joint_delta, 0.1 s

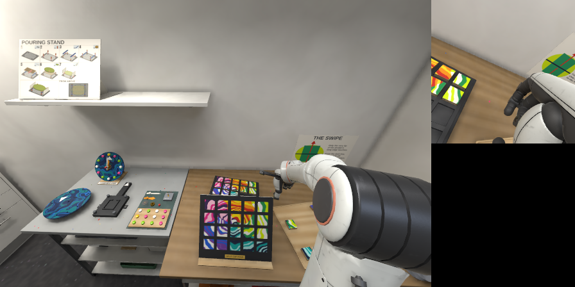R joints 18 9 119 -14 19 7, 608 -167 149, -2 0 -100, 93 -37 -1, 27, tips 24 32 155, 24 101 157, 9 62 106, -14 57 94, -31 56 85. Torso joints 500. Base. Camera 32 158 792, 87 2 -50, 3 -100 0

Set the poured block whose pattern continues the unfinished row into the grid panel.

R537496506686498252501t500501500i500499500m500500499r500500500l500500500 B500500500
